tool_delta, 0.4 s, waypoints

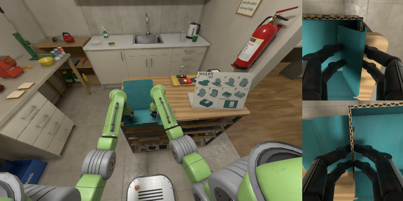R 38 648 436, -1 100 7, -100 0 -8, 0, tips 19 -7 146, 18 8 146, -18 8 146, -18 -6 146. L -180 646 404, 0 99 11, -100 1 -8, 31, tips 18 21 145, 18 -25 146, -18 -22 146, -18 21 146. Base. Head -6 48. Camera 1549, 0 75 67, 100 0 0

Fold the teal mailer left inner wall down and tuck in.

R501502521500500500500t500509496i500488494m500486494r500513494 L501500500499500501485t500494498i500513497m500512497r500485495 B500500500 E499500
